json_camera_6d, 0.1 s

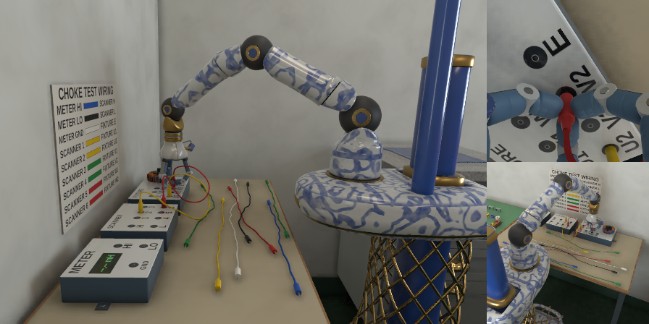R -233 75 1232, -3 97 22, 47 21 -86, 7, tips 0 -13 131, 10 5 131, -9 5 131. Base. Camera 1210, 3 -98 -21
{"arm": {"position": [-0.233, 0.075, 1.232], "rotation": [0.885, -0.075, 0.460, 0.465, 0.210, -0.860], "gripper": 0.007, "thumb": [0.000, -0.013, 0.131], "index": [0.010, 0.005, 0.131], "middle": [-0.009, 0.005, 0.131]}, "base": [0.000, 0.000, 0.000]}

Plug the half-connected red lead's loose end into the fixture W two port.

{"arm": {"position": [-0.232, 0.075, 1.233], "rotation": [0.885, -0.077, 0.460, 0.465, 0.209, -0.860], "gripper": 0.000, "thumb": [0.000, -0.011, 0.130], "index": [0.006, 0.003, 0.129], "middle": [-0.005, 0.003, 0.129]}, "base": [0.000, 0.000, 0.000]}
